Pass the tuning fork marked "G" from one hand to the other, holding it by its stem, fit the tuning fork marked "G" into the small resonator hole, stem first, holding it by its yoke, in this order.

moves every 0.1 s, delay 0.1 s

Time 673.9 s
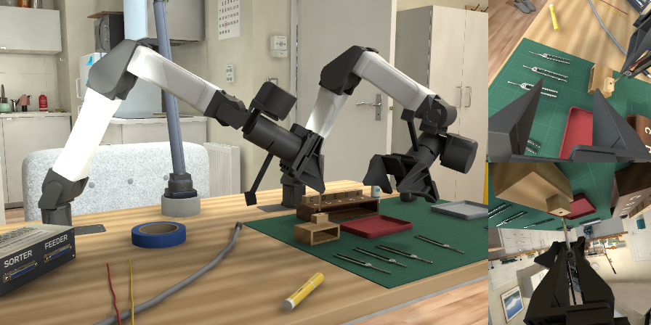C508 R541548496586544526471500596015 L567548484437558448436501577075

R500498499
R501496499501500498500
hold
hold
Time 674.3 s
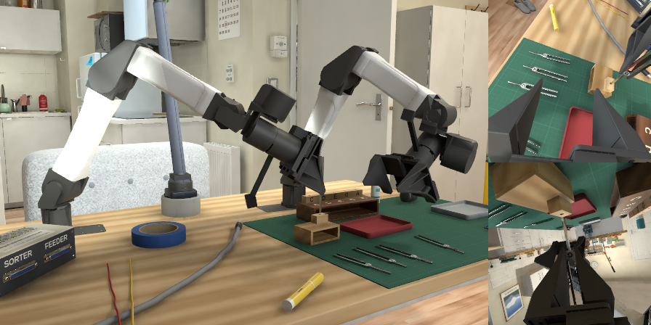C508 R541549495586543527471500596015 L567548484437558448436500577075

R500498499
R499498499
R499499499
R499499499
R500498499
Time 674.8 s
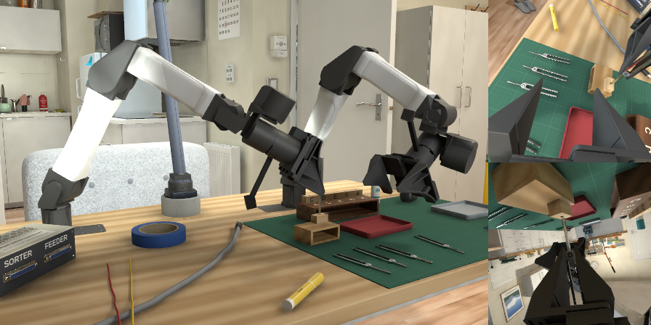C508 R541550495586543527471500596015 L567548484437558448436500577075

R500498499
R499499499
R499500499501499498500
R498500499500498498500
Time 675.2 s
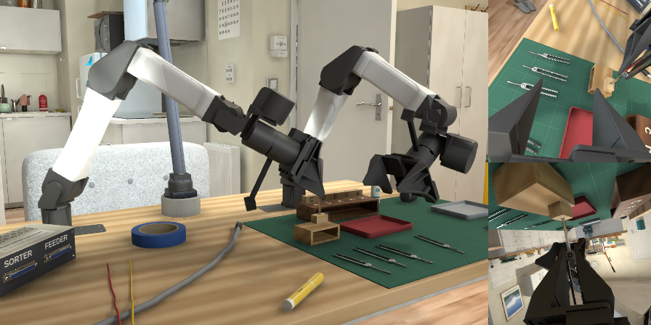C508 R540551495587542527471500596015 L567548484437558448436500577075

R497500499500497498500
R497501499500497499500
R498501499500498499500
R499502499499499498500
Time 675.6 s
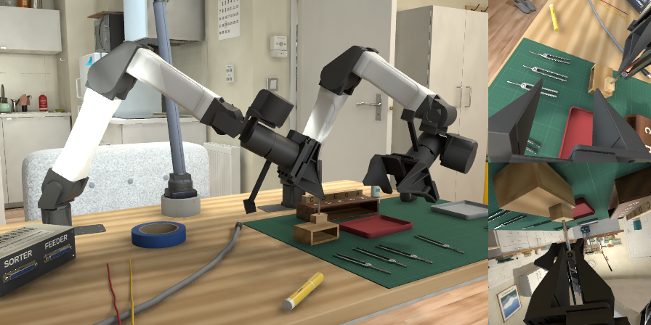C508 R540551495586541529468500595015 L567548484437558448436500577075

R499503499499499497500 L500505502
R499502499499499497500
hold
hold
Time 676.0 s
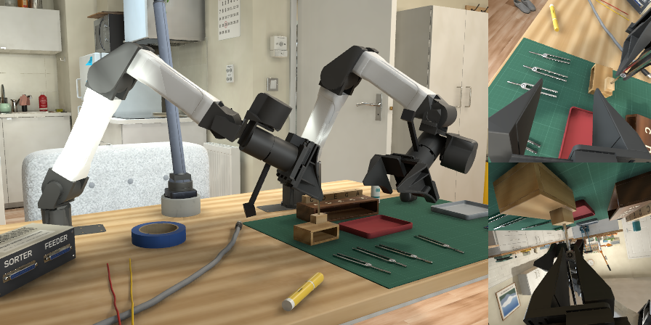C508 R540552495587540529467501595015 L567548484437558448436500577075

R499507500500500502500
R499515502500500505500
R498520501500500507500
R495526500500501509500
R490532500501501511500
R486536500501501513500
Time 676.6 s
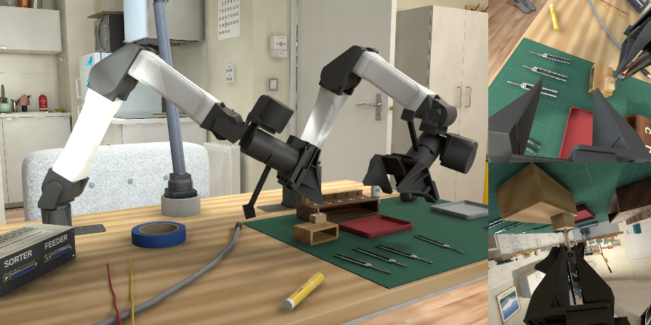C508 R540554496586542530467500594015 L567548484437558448436500577075

R490528500501501510500
R494519500500500507500
R495517501500500506500
hold
hold
R495518499500501506530
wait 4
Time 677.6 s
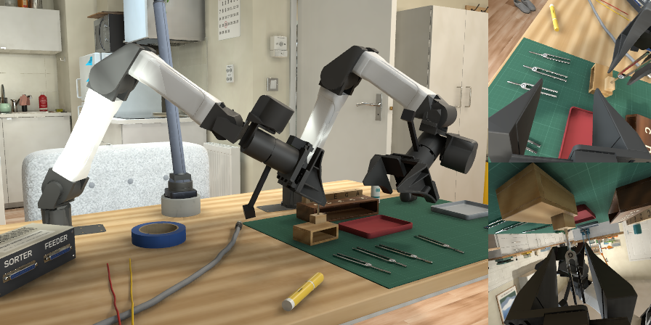C508 R540554496586542530467500595045 L567548484437558448436500577075

hold
hold
R495501496500500501530
R492488493500500498500
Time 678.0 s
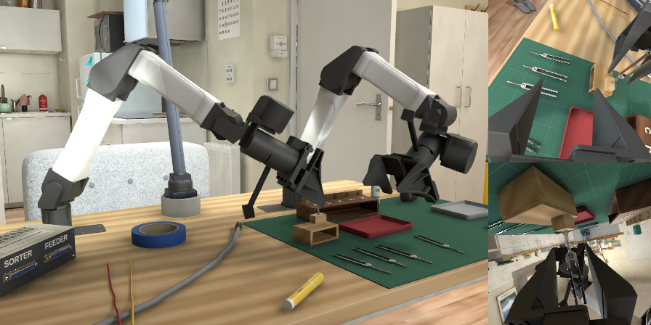C508 R539555496585543530467500595045 L567548484437558448436500577075

R483482493500499497500
R473478492
R466469489499501497500
R461461488500501497500
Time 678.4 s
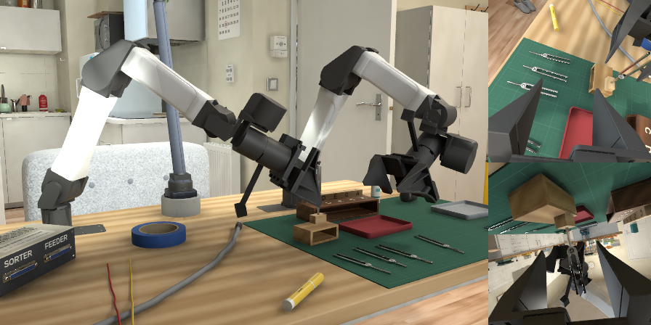C508 R534552493586542530467499594075 L567548484437558448436500577075

R459458489500501497500
R461462490
R470473493501500499500
R479482495501500500500
